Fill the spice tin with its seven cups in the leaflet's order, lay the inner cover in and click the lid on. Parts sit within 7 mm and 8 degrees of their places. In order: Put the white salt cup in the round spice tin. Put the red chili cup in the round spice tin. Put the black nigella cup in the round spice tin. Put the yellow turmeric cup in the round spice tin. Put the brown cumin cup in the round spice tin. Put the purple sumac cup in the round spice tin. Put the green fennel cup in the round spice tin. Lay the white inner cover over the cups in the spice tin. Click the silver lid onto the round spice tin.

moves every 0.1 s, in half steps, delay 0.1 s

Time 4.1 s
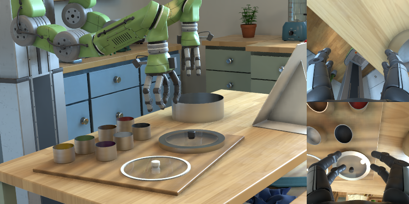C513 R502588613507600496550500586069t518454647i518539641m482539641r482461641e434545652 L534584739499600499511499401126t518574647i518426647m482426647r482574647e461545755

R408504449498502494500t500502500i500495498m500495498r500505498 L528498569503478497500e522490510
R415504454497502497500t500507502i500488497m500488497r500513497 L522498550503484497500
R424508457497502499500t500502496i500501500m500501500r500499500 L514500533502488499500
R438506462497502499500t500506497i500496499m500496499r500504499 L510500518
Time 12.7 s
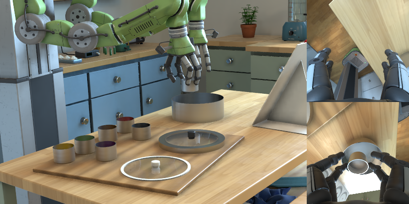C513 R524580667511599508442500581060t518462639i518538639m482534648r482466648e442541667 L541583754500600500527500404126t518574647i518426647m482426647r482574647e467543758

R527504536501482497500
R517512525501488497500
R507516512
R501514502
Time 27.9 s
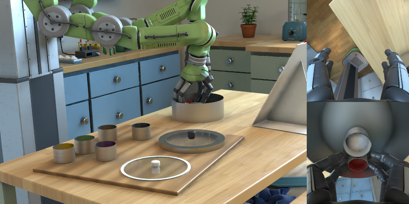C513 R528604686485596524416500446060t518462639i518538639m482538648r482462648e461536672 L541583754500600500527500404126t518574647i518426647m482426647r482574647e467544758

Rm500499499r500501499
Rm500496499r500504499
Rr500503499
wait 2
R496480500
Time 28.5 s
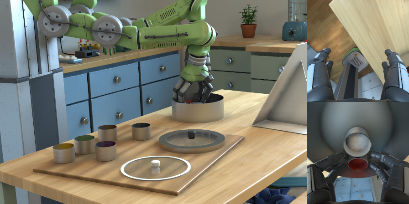C513 R528604686485596524416500446060t518462639i518538639m482540647r482460647e461536672 L541583754500600500527500404126t518574647i518426647m482426647r482574647e467544758

R496458500
R493434494
R488420483498504501500
R474428455501512502500
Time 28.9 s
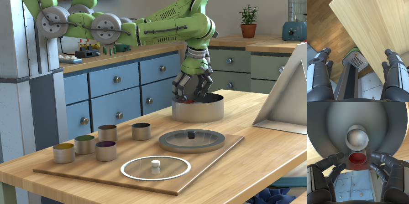C513 R528596686485596524416501446060t518462639i518538639m482540647r482460647e460534671 L541583754499600500527500404126t518574647i518426647m482426647r482574647e467544758

R455450428501518502500
R446476412501522502500
R443492405502524504500
R445500404502526504500
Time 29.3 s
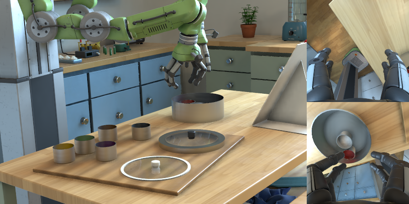C513 R520584673489596526410501457060t518462639i518538639m482540647r482460647e451533666 L541583754499600500527500404126t518574647i518426647m482426647r482574647e467544758

R445500404501526502500
R443500405501524502500
R443500405501524502500
R443500405501526502500
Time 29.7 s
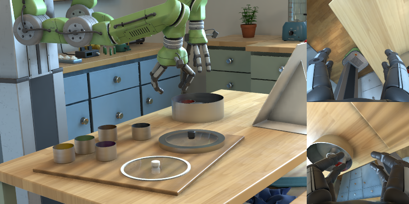C513 R510584655493596529404501473060t518462639i518538639m482540647r482460647e440535658 L540583754499600500527500404126t518574647i518426647m482426647r482574647e467544758

R442500403499526503500
R443500405501524502500
R445500408501524502500
R449502413501522502500
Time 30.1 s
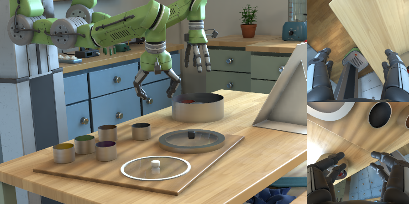C513 R499584634498595530400501492060t518462639i518538639m482540647r482460647e432536651 L540583754500600500527500404126t518574647i518426647m482426647r482574647e467544758

R455502421499520503500
R460506432498518501500
R465512445500516500500
R476520465500510500500
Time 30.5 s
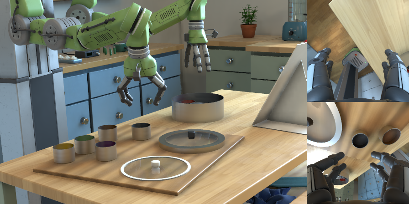C513 R489585616503595531400500509060t518462639i518538639m482540647r482460647e428536645 L540583754500600500527500404126t518574647i518426647m482426647r482574647e467544758

R488526481498504501500
R495524493498502501500
R497518499
R498510501
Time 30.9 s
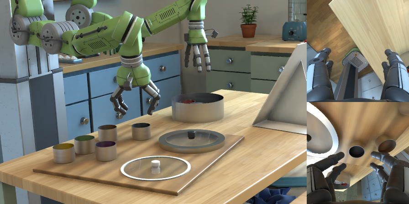C513 R485590609504595531401500515060t518462639i518538639m482540647r482460647e427538643 L540583754500600500527500404126t518574647i518426647m482426647r482574647e467544758

R498504501
hold
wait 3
R499500503
R500500504
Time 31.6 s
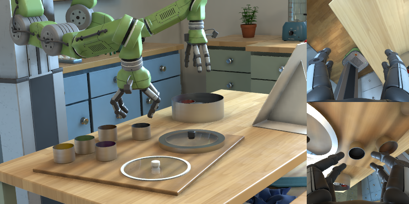C513 R485592609504595531401500515060t518462639i518538639m482540647r482460647e427539643 L540583754500600500527500404126t518574647i518426647m482426647r482574647e467544758

hold
hold
hold
R500514500
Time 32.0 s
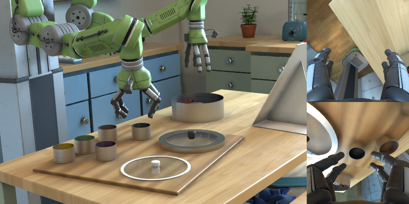C513 R485592609504595531401500515060t518462639i518538639m482540647r482460647e427540643 L540583754500600500527500404126t518574647i518426647m482426647r482574647e467544758

R502530499
R500540500
R499540498
R498532501
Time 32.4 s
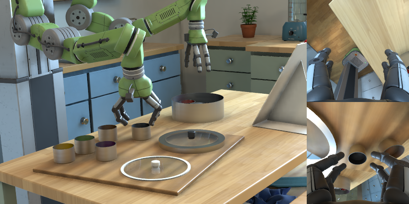C513 R485599609504595531401499515060t518462639i518538639m482540647r482460647e427542643 L540583754500600500527500404126t518574647i518426647m482426647r482574647e467544758

R498522501
R496512502
R498504501
hold
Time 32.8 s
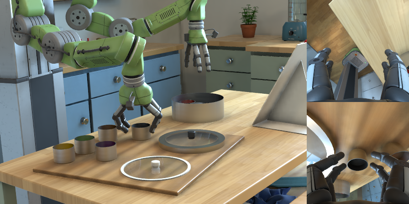C513 R485603609504595531401500515060t518462639i518538639m482540647r482460647e427545643 L540583754500600500527500404126t518574647i518426647m482426647r482574647e467544758

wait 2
Rm500490500r500509500
hold
Rm500490500r500509500
Rm500490499r500509500
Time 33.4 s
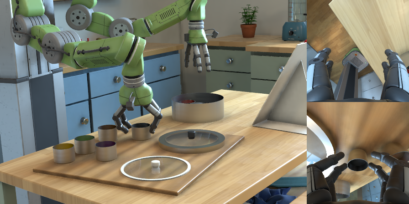C513 R486603609504595531401500515060t518462639i518538639m482535647r482464647e427545643 L540583754500600500527500404126t518574647i518426647m482426647r482574647e467544758

Rm500490499
hold
Rr500509499
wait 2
R498482501
R498462501
R498440501
